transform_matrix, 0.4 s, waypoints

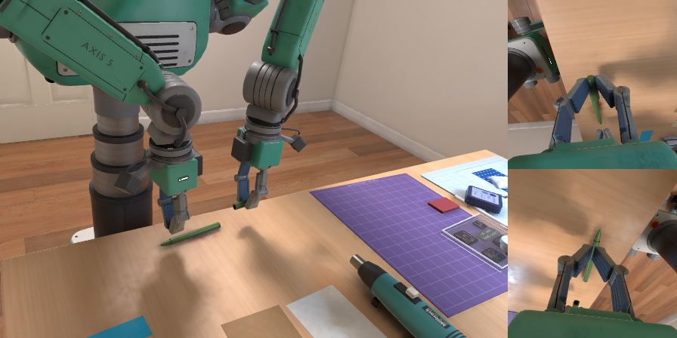R 428 -76 798, 0 5 -100, -100 0 0, 4. L 436 74 805, 0 -9 -100, 100 -1 0, 12. Camera 916 -345 1213, -66 58 -47, 61 78 11
right matrix: -0.004 -1.000 0.003 0.428 -0.999 0.004 0.048 -0.076 -0.048 -0.002 -0.999 0.798; gripper: 0.004
left matrix: 0.011 1.000 0.001 0.436 0.995 -0.011 -0.095 0.074 -0.095 0.002 -0.995 0.805; gripper: 0.012

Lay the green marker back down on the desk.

right matrix: -0.013 -1.000 0.002 0.422 -0.999 0.013 0.049 -0.056 -0.049 -0.001 -0.999 0.766; gripper: 0.040
left matrix: 0.011 1.000 0.000 0.436 0.995 -0.011 -0.096 0.074 -0.096 0.001 -0.995 0.805; gripper: 0.000
